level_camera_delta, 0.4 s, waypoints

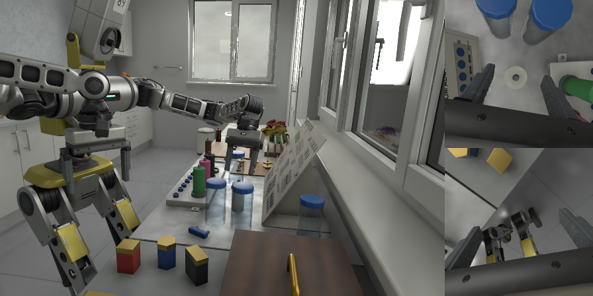R -263 239 627, 0 100 0, -72 0 -69, 110. L 60 283 886, -17 91 -38, -91 0 41, 68. Base. Camera 420, 1 24 97, 100 -3 0

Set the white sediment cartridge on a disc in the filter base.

R500500500 L501564500499500500500 B500500500
